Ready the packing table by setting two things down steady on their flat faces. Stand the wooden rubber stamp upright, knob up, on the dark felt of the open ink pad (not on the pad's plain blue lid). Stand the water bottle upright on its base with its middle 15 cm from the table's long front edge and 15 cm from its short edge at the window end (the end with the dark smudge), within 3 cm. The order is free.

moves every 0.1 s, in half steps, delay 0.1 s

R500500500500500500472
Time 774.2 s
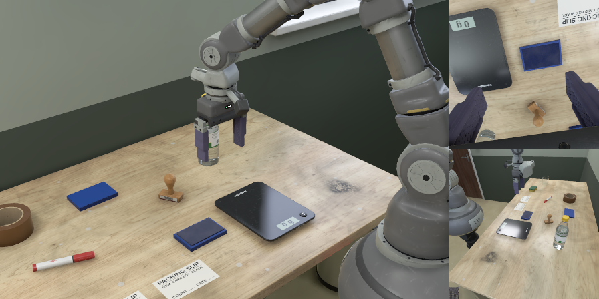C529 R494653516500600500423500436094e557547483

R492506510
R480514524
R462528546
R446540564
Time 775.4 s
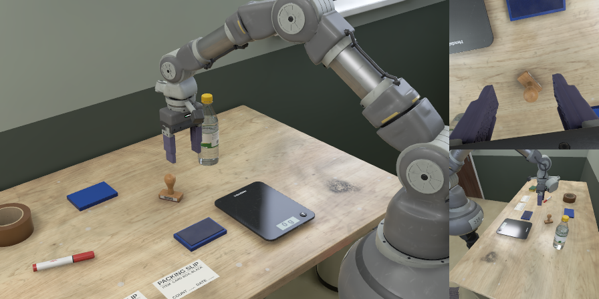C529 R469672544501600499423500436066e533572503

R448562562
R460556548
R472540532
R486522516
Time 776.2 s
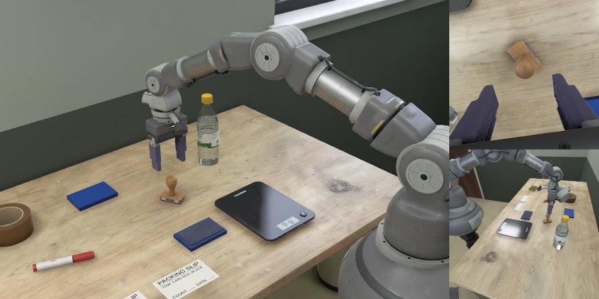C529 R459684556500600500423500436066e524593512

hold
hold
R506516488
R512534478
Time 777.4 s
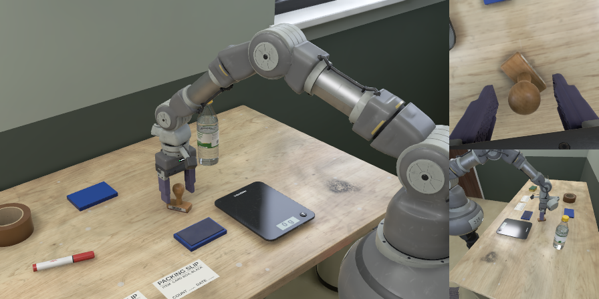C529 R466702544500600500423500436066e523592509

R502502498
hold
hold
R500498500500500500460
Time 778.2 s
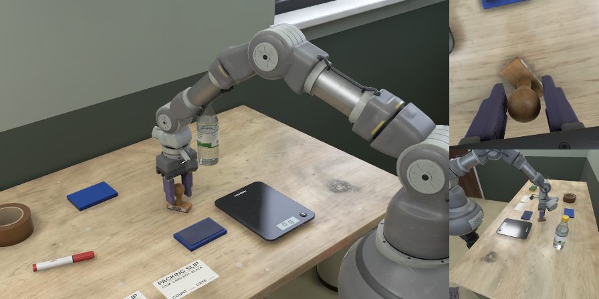C529 R466703544500600500423500436032e523592509

R500500500500500500490
R500500500500500500490
R500500500500500500490
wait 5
R502480498500496500500
R504460494500490500500
R508444486500476500500
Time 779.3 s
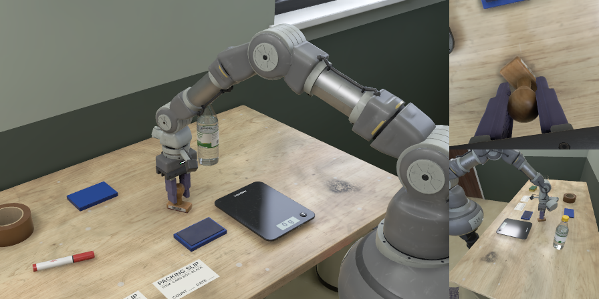C529 R466703544500600500424500435030e523592509

R514444474500464500500
R518456466500456500500
R520468458500454500500
R522480456500454500500
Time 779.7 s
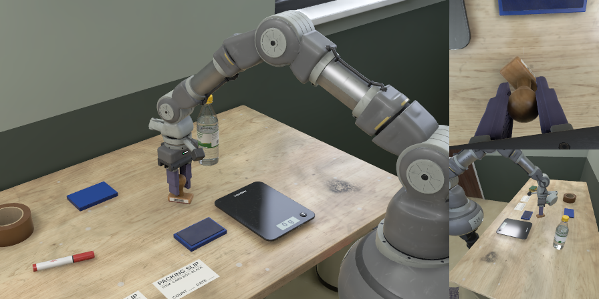C529 R468694540500600500436500423030e526584507

R522488456498452500500
R524494456498452498500
R524496456498452498500
R522498456500454500500
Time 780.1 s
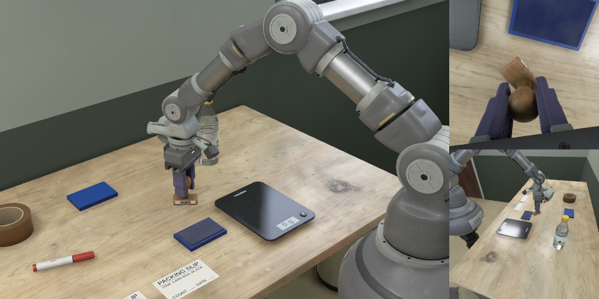C529 R471691533500600500460500408030e530578506

R522498456500454500500
R524500454500454500500
R524502452500454500500
R526506450500454500500
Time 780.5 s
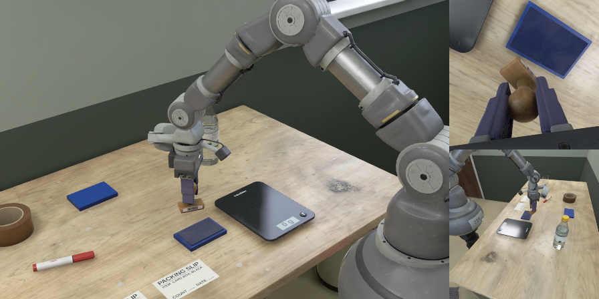C529 R475691526500600500487500401030e532574504

R526510448498454500500
R524518456498462498500
R518526466498472500500
R512522480
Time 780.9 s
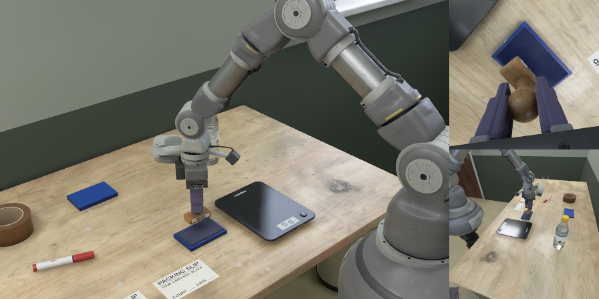C529 R479693517500600500513500401030e534571503

R506512492500494500500
hold
hold
hold
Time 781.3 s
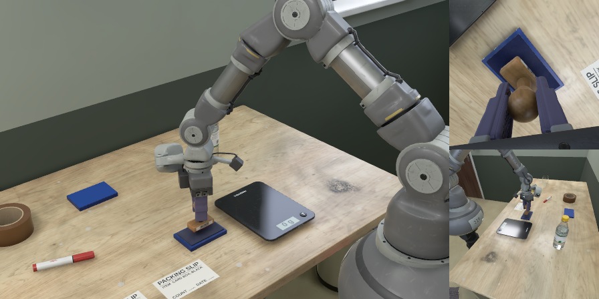C529 R481696515500600500520500402030e533571503

R500508500
R500518498
R500524498
R500520500
R500510500
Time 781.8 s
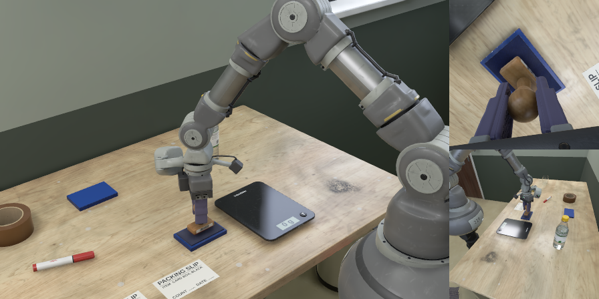C529 R481698515500600500520500402030e532573503

hold
hold
R500502498500500500536
hold
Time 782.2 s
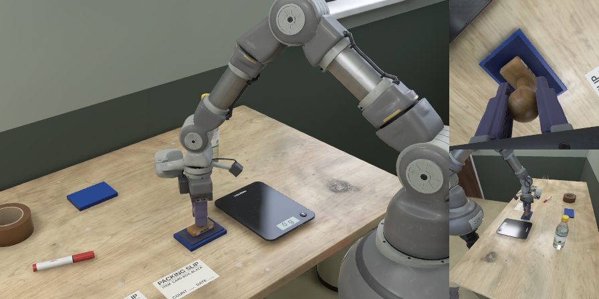C529 R481699515500600500520500402030e532574504

hold
hold
hold
hold
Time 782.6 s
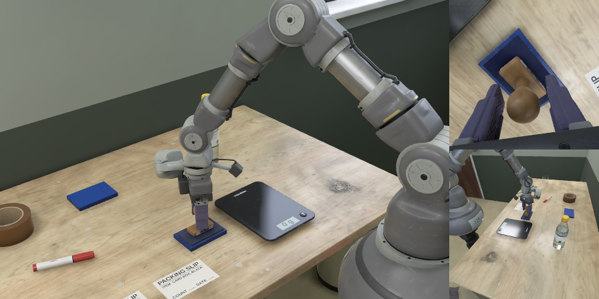C529 R481700515500600500520500402062e531574503

hold
hold
R500474500
R500446502
R502408504500502502500
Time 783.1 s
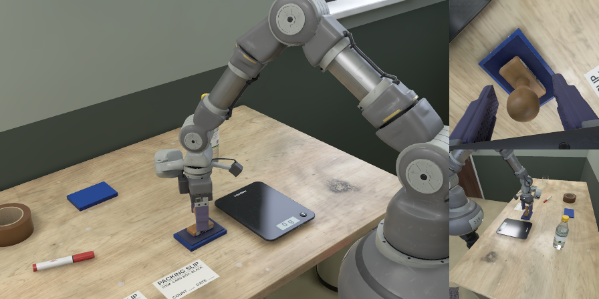C529 R481698515500600500520500402066e532574503

R502388512502506504500
R502384538502516506500
R502394564502526508500
R505412596502534510500
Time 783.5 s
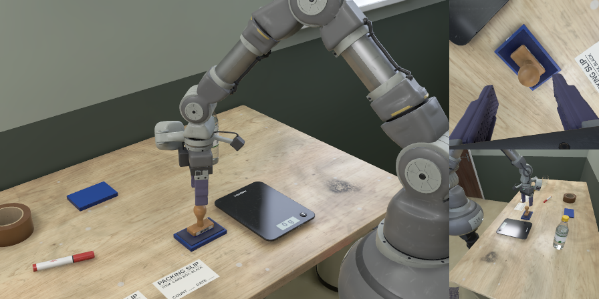C529 R481680518498600501515502401066e540564501

R505426612504538512500
R507434620504540514500
R505438620504542514500
R505440618506544516500
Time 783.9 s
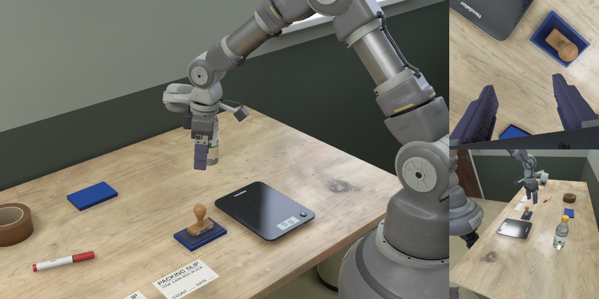C529 R482667536491599504492503400066e548560503

R505444616506544516500
R507446616506544516500
R507448618506542516500
R507452624506544516500
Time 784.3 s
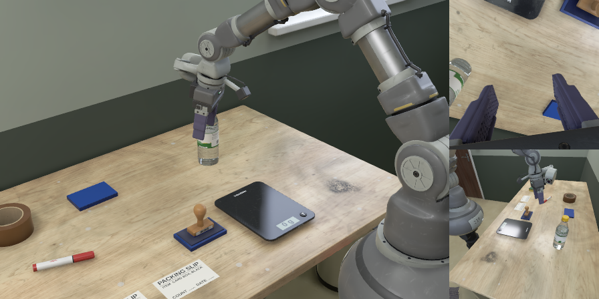C529 R483658556484598510467504406066e552559506

R507454626506542516500
R507460630506542516500
R507466632506540514500
R507476630506536512500
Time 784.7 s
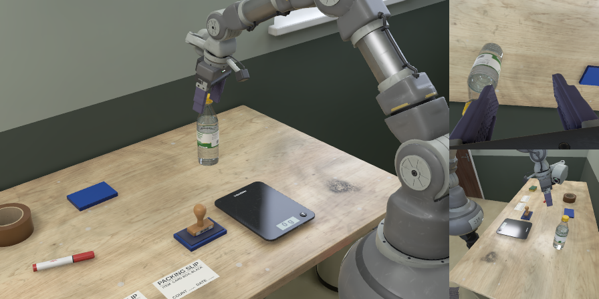C529 R484650578478596517444502417066e553562511

R507484624504530512500
R507492606504520508500
R507498586504514506500
R506500552
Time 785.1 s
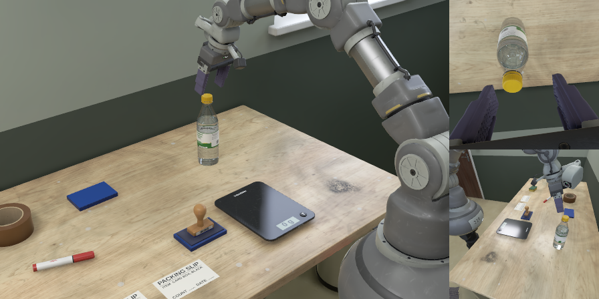C529 R485648598476594523431500428066e552571520

hold
hold
hold
hold
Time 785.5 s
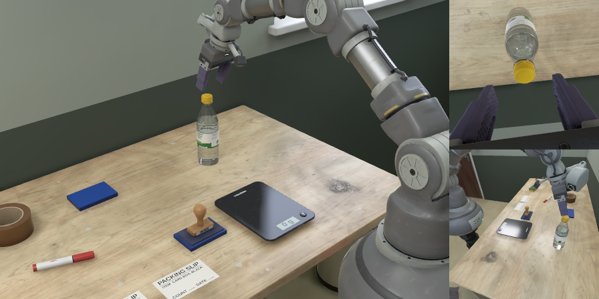C529 R486648603476594524429500429066e551575523

R494518504
R490538510
R484560514
R484568516
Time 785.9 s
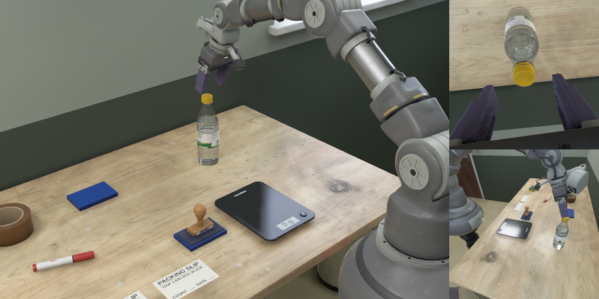C529 R485651604476594524429500429066e550576524

R484560514
R488548510
R492528506
hold
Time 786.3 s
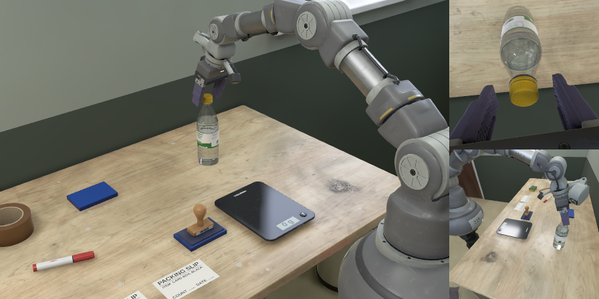C529 R482661606476594524429500429066e547584527

R500502500
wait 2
R500500500500500500460
R502500500500500500460
R500500500500500500460
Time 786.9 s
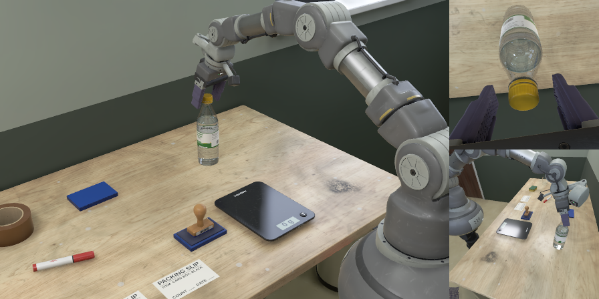C529 R482662606476594524429500429066e547585528

R502498500500500500460
R500498498500500500460
hold
hold
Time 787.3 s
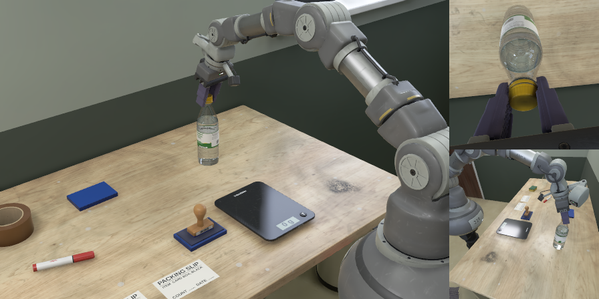C529 R482662606476594524429500429031e547585528

hold
hold
hold
hold
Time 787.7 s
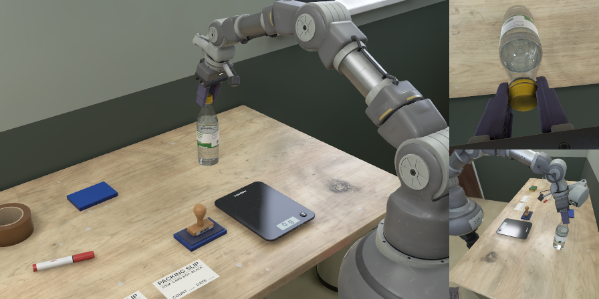C529 R482662606476594525429500429030e547585528

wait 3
R500496498
hold
hold
R504476498
R510454496
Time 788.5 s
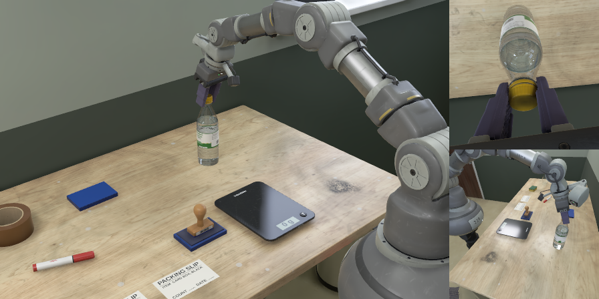C529 R482662606476594524429500429030e547585528

R534434488
R564432476
R598446467
R622466459
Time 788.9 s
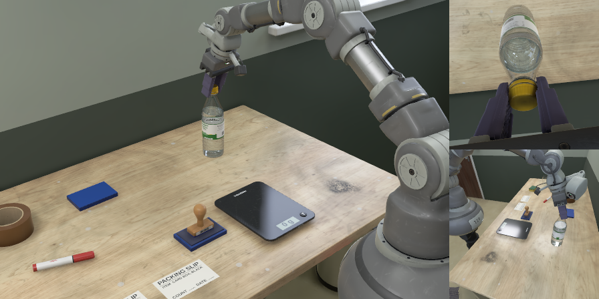C529 R488653604476594525429500429030e551578525

R634486453
R638496451
R638498451
R638498453
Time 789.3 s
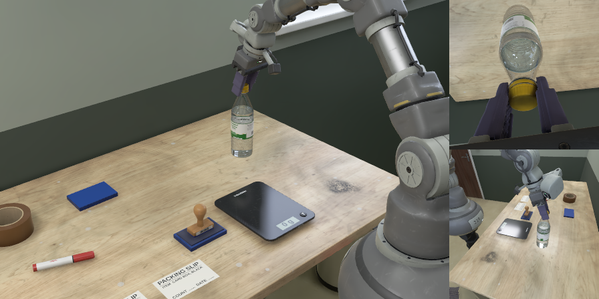C529 R510651597475594525429500429030e565562518

R638496453
R638498453
R638498451
R638498453
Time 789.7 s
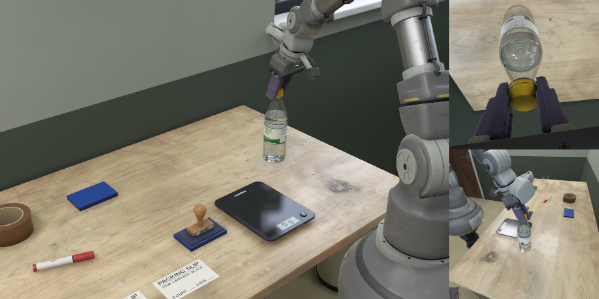C529 R533651589475594525429500429030e578552510

R638498453
R638498453
R636500453
R632502455
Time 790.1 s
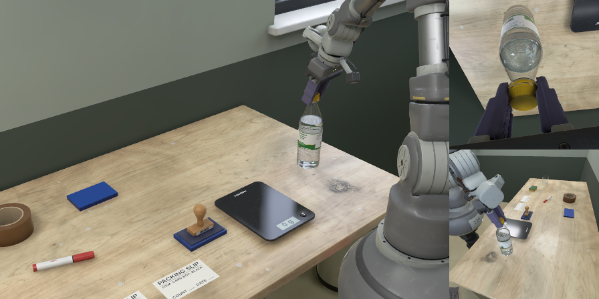C529 R556651581475594525429500429030e589547502

R618512459
R600522465
R568534476e536504502
R540540486
